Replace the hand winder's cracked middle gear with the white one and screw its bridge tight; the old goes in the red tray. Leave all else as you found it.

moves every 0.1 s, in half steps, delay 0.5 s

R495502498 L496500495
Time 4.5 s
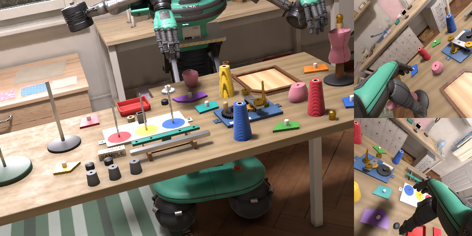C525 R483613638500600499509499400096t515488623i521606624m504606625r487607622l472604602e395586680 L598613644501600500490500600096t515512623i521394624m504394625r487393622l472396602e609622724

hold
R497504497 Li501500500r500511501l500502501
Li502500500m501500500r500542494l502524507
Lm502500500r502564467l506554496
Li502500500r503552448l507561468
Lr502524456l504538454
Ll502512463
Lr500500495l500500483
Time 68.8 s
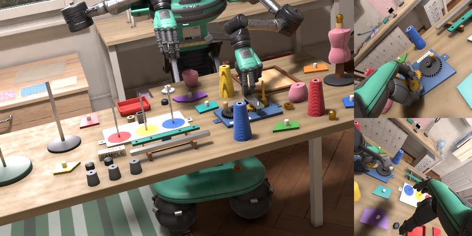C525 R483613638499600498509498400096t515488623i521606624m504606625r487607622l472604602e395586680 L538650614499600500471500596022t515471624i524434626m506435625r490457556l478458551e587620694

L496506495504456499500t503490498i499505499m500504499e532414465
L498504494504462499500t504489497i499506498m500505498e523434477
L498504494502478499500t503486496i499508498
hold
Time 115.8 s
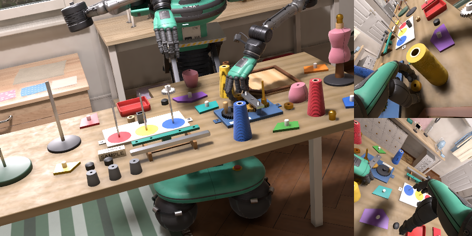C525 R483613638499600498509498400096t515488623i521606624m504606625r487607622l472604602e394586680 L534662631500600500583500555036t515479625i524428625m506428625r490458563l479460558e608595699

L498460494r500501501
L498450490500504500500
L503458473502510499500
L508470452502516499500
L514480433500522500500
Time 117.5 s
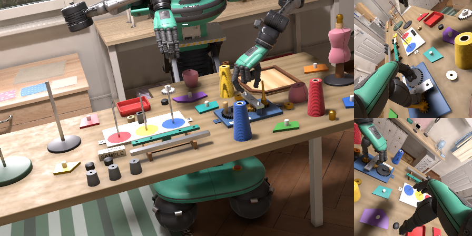C525 R483613638499600498509498400096t515488623i521606624m504606625r487607622l472604602e394586680 L540645607500600500596500527036t515479625i523428625m506428625r490460566l479461560e592592685

L500504494
hold
hold
L498504494
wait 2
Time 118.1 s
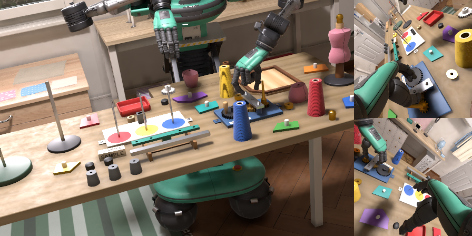C525 R483613638499600498509498400096t515488623i521606624m504606625r487607622l472604602e394586680 L540646607500600500596500527036t515479625i523428625m506428625r490460566l479461560e591593684

L500516494e528498518
L500528494
L501532496
L499530496
L498524494
L498522494
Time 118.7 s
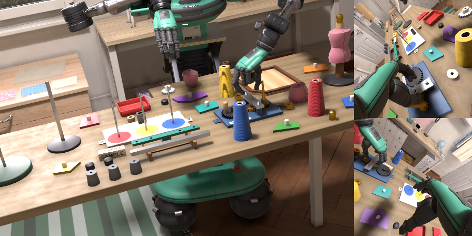C525 R483613638499600498509498400096t515488623i521606624m504606625r487607622l472604602e394586680 L540646607500600500596500527036t515479625i523428625m506428625r490460566l479461560e591593684

hold
hold
hold
L499504496t500494499i500505500m500505500
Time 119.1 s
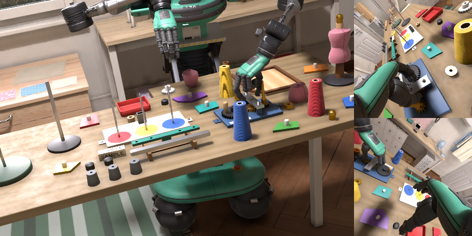C525 R483613638499600498509498400096t515488623i521606624m504606625r487607622l472604602e394586680 L540652607500600500596500527036t515479625i523428625m506428625r490460566l479461560e590594684

Li500510500m500510500
Lt500494500i500510500m500505500
Li500504500m500505500
Lt500497500i500499500m500499500
Lt501492497i499505498m500505498r500500499l500500499
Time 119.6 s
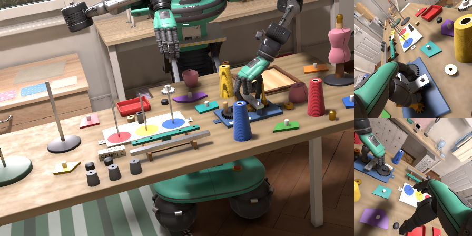C525 R483613638499600498509498400096t515488623i521606624m504606625r487607622l472604602e394586680 L540654606500600500596500527036t515479625i523428625m506428625r490460566l479461560e590595684

Lt502481494i499511497m500510496r500500497l500500497
Lt503474491i498516495m499515494
L498496494r500500497
L499484496i498515495r500500497l501499498
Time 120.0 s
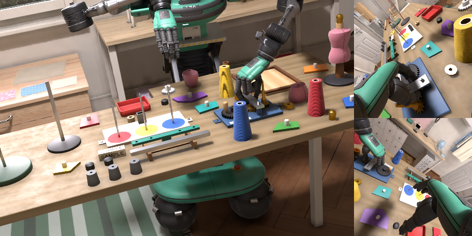C525 R483613638499600498509498400096t515488623i521606624m504606625r487607622l472604602e394586680 L540654607500600500596500527024t515474625i524435626m506435626r490460566l479461560e590595684

L499476496l501499498
L501472496t503474490r500500497l501499498
L501474496r500500497l500500498
L501476496
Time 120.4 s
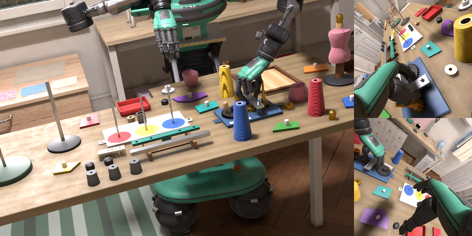C525 R483613638499600498509498400096t515488623i521606624m504606625r487607622l472604602e394586680 L540654607500600500596500527020t515471624i524436625m506436625r490460563l479461557e590596684

L496484495r500499497l500500498
hold
hold
Lt502474491r500499499l500499498
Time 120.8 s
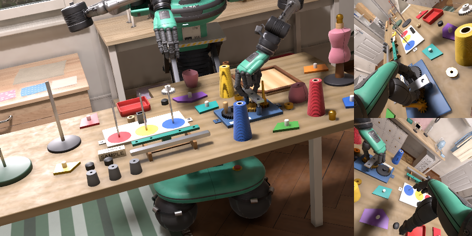C525 R483613638499600498509498400096t515488623i521606624m504606625r487607622l472604602e394586680 L541648607500600500596500527020t515472624i524437625m506436625r490460560l479460555e591594684

hold
hold
Ri501500500r500492501l500499501 Lr499499499
Ri502500500m501500500r500462496l502480507
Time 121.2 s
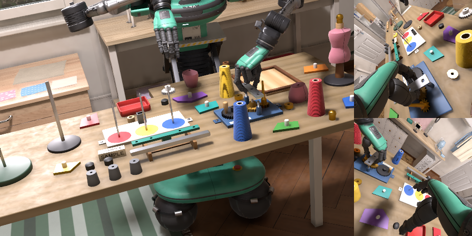C525 R483613638499600498509498400096t515488623i521606624m504606625r487607622l472604602e394586680 L540645607500600500596500527020t515472624i524437625m506436625r490459557l479460553e591592684

Rm502500500r502437471l505448498
Ri502500500m502500500r502446450l507437471
Rr502473451l505458452
Rr501495472
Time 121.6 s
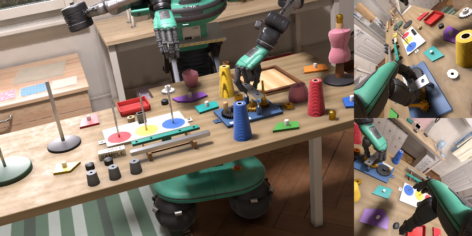C525 R483613638499600498509498400096t515488623i521606624m504606625r487607622l472604602e394586680 L540645607500600500596500527020t515472624i524437625m506436625r490458557l478459551e591592684

Rl500500482
hold
R502506495502498499500t500505501i500492501m500494500r500500499l501501498 L499492496
R507508491502496499500t500511501i500486501m500489500 L499476496
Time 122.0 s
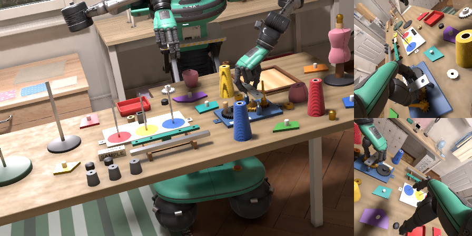C525 R483613638499600498509498400096t515488623i523605624m506606625r489541584l478543589e394586680 L540645607500600500596500527020t515472624i524437625m506436625r490458556l478459551e591592684

R521514482502490499500t500511501i500486501m500488500 L503462497e535476521
R538520471502482499500t500513500i500489500m500488500 L508454499500496500500
R558528460502474499500t500512500i500489500m500488500 L525460506500490500500
R573534450500468500500t500513500i500489500m500488500 L549480516502484499500
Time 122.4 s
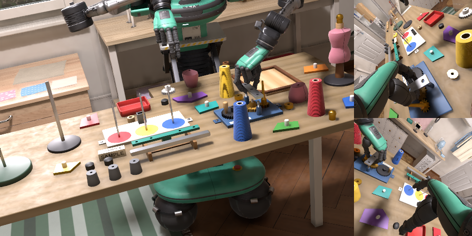C525 R483613638499600498509498400096t515488623i524605624m506606625r490540567l478538561e394586680 L540645607500600500596500527020t515472624i524437625m506436625r490458556l478459551e591592684

R584538444499464498500t500513500i500489500m500488500 L569496526502476499500
R587538441499462498500t500511500i500488500m500488500 L584502533500470500500
R587538441499460498500t500510500i500495500m500488500 L584502533500472500500
R588538442499460498500t500508500i500494500m500495500e595502463 L573502531502474499500e569490583
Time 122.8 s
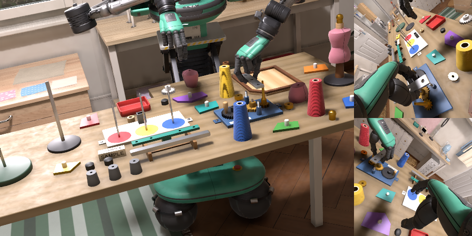C525 R490616634500600500519500402072t515502624i524588626m506591625r490540567l479539560e398587677 L542636607500600499596500529020t514472624i524437625m506436625r490458556l478459551e593588685

R585540441499462498500t500502500m500496500 L555508522502480499500e552492573
R584538439497462499500t500503500 L536518512501488502500e538498556
R584538444497464499500t501508498i499494498m500493498r500500498l500500499 L518526504500494500500
R577534448499466498500t500501500i500500499m500499500r500500499 L506528500502496499500
